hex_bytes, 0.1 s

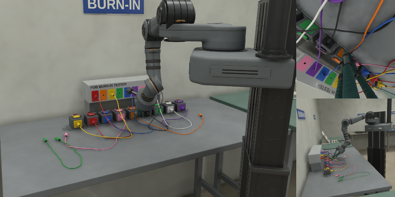R -57 482 1439, -28 69 67, 26 72 -64, 8. Base. Camera 526, 0 26 96, 100 0 0

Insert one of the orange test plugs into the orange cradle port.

8028017F5800800800C6E800800800
